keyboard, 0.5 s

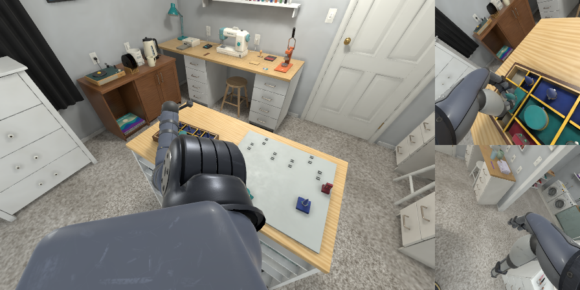R 459 249 -108, 0 100 0, 98 0 19, 96, tips 15 -12 123, 21 106 124, 4 106 125, -13 107 122, -28 104 102. L -242 610 718, 2 100 7, 57 4 -82, 9, tips 15 -35 124, 24 -59 125, 7 -58 125, -11 -43 56, -22 -42 51. Base. Head 79 46. Camera 1541, 0 72 69, 100 0 0

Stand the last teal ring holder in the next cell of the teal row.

L> a1 f6 k1 q1 l3 x9
